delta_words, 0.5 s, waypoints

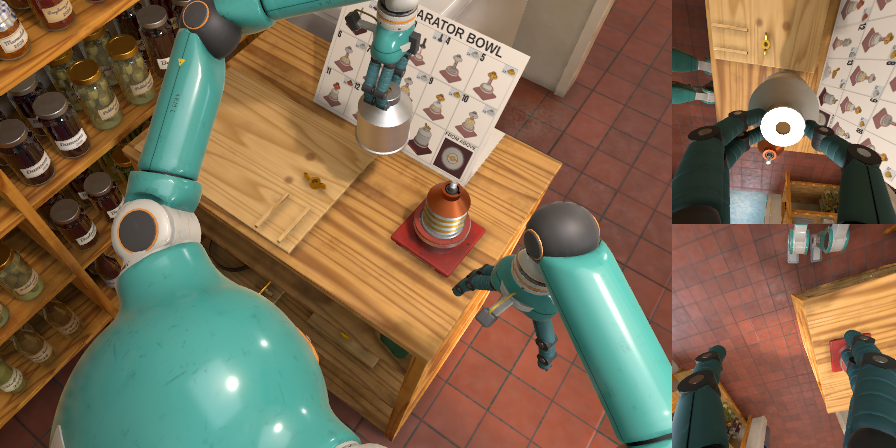R 236 739 296, 0 100 0, -64 0 77, 126, tips 0 -75 146, 12 74 147, -12 74 147. L 92 708 706, 0 100 0, 53 0 85, 39, tips 0 29 145, 12 -28 146, -12 -27 146. Base. Camera 1814, 0 85 52, 100 0 0

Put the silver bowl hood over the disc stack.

R right 0 tipaway 0 L right 119 up 18 near 107 cw 6 close 14t500466485i500527490m500526491 B500500500
